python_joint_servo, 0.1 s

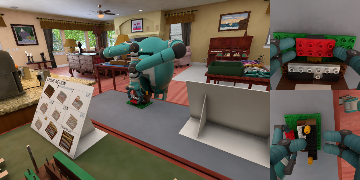R joints 89 26 -65 108 85 -99 -73, 339 42 164, 0 0 -100, -99 15 0, 25, tips 0 -22 129, 12 20 131, -12 20 131. L joints 90 45 -92 98 -93 69 -26, 443 96 37, 0 -1 -100, -16 -99 1, 60, tips 0 38 137, 12 -40 139, -12 -40 139. Torso joints 480. Base. Camera 1183 609 436, -78 -53 -33, -55 83 -4
right.servo_j([1.556, 0.448, -1.127, 1.879, 1.485, -1.720, -1.275])
right.gripper.move(0.025)
right.move_thumb(0.000, -0.022, 0.129)
right.move_index(0.012, 0.020, 0.131)
right.move_middle(-0.012, 0.020, 0.131)
left.servo_j([1.563, 0.779, -1.597, 1.715, -1.630, 1.201, -0.460])
left.gripper.move(0.060)
left.move_thumb(0.000, 0.038, 0.137)
left.move_index(0.012, -0.040, 0.139)
left.move_middle(-0.012, -0.040, 0.139)
torso.move(0.480)
base.move(0.000, 0.000, 0.000)

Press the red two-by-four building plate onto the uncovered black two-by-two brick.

right.servo_j([1.554, 0.447, -1.128, 1.877, 1.485, -1.720, -1.276])
right.move_index(0.012, 0.021, 0.131)
left.servo_j([1.562, 0.778, -1.597, 1.713, -1.630, 1.201, -0.462])
left.gripper.move(0.061)
left.move_thumb(0.000, 0.040, 0.138)
left.move_index(0.012, -0.039, 0.139)
left.move_middle(-0.012, -0.039, 0.139)
